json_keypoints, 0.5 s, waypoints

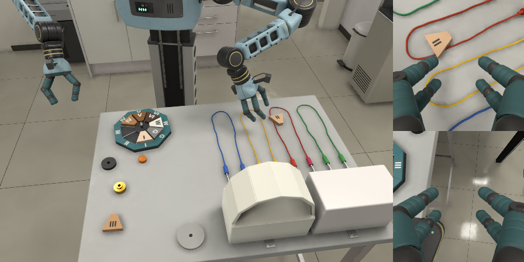R 441 -267 110, 53 21 -83, 36 -93 0, 52, tips 19 -34 131, 19 34 131, -19 34 131, -19 -34 131. L 373 399 67, 10 52 -85, 98 -18 0, 52, tips 19 34 131, 19 -34 131, -19 -34 131, -19 34 131. Base. Camera 1199 296 786, -69 -10 -71, -13 99 -1
{"right": {"points": [378.3, -291.9, 209.6, 428.5, -233.8, 110.6, 454.2, -300.6, 110.3], "thumb": [18.6, -34.0, 131.0], "index": [18.6, 33.9, 131.3], "middle": [-18.6, 34.0, 130.6], "ring": [-18.6, -34.2, 131.3]}, "left": {"points": [361.5, 336.5, 168.9, 408.4, 392.3, 67.0, 337.9, 405.3, 66.9], "thumb": [18.6, 33.6, 130.7], "index": [18.6, -34.3, 130.7], "middle": [-18.6, -33.6, 130.9], "ring": [-18.6, 34.0, 130.9]}, "base": [0.0, 0.0, 0.000]}

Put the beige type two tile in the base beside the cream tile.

{"right": {"points": [378.4, -292.0, 209.5, 428.5, -233.7, 110.6, 454.3, -300.8, 110.3], "thumb": [18.6, -33.7, 131.0], "index": [18.6, 34.6, 131.3], "middle": [-18.6, 34.3, 130.7], "ring": [-18.6, -34.3, 131.3]}, "left": {"points": [367.5, 425.5, 162.5, 378.6, 496.1, 59.7, 311.4, 470.3, 59.9], "thumb": [18.6, 33.8, 130.7], "index": [18.6, -34.6, 130.7], "middle": [-18.6, -33.9, 131.0], "ring": [-18.6, 33.7, 131.3]}}
